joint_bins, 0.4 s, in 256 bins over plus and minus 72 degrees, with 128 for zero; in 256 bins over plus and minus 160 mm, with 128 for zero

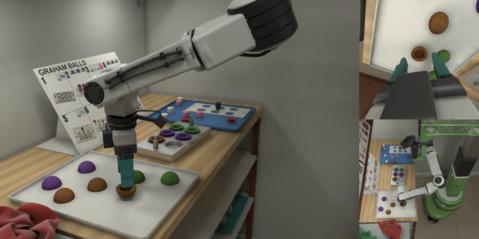R joints -108 81 116 99 -75 -67 -36, 549 348 63, 0 0 -100, 63 -77 0, 66. Torso joints 541. Base. Camera 128 958 448, 39 -86 -32, -91 -41 -1

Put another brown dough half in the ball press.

130 124 132 123 131 132 128 125 128 128 128 128
